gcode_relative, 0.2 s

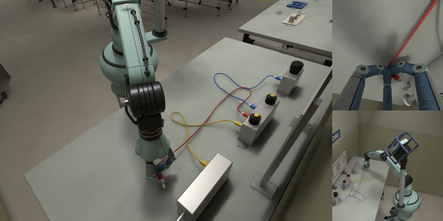R 656 -143 893, 16 -8 -98, 91 41 12, 0, tips 0 1 131, 9 7 130, -7 3 131. Camera 941 -205 1430, -66 26 -71, 42 90 -6

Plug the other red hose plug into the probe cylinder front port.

G91 G1 X1.1 Y-0.1 Z3.4 A-0.1 B-0.5 C1.0 S8.4
